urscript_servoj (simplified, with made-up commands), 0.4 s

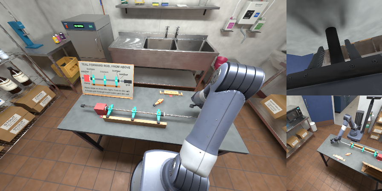R joints 18 43 97 -68 46 124, 460 -287 905, 1 -71 -71, 100 2 0, 54. Torso joints 502. Base. Head 8 48. Camera 19 164 1526, 66 9 -74, 14 -99 0
servoj([0.3157, 0.7541, 1.7003, -1.1867, 0.8031, 2.1600])
rq_move(129)
set_torso([0.502])
set_base([0.000, 0.000, 0.0000])
set_head([0.1398, 0.8379])

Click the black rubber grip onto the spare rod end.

servoj([0.3324, 0.7682, 1.6923, -1.2025, 0.7910, 2.1627])
